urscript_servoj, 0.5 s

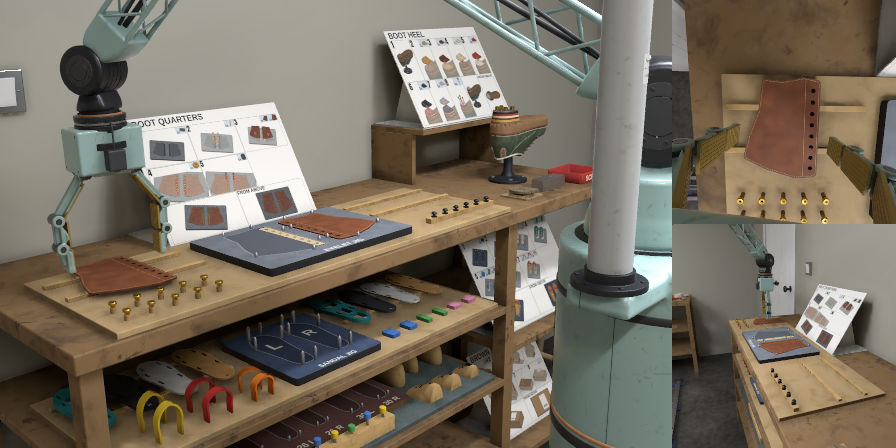R joints -26 52 84 -1 44 34, 833 395 57, -1 -1 -100, -13 -99 1, 158. Torso joints 161. Camera -433 1061 477, 69 -67 -26, -70 -71 -2
servoj([-0.4608, 0.9091, 1.4669, -0.0115, 0.7762, 0.5965])
rq_move(26)
set_torso([0.161])

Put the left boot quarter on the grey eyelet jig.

servoj([-0.4566, 0.9112, 1.4783, 0.0004, 0.7511, 0.5823])
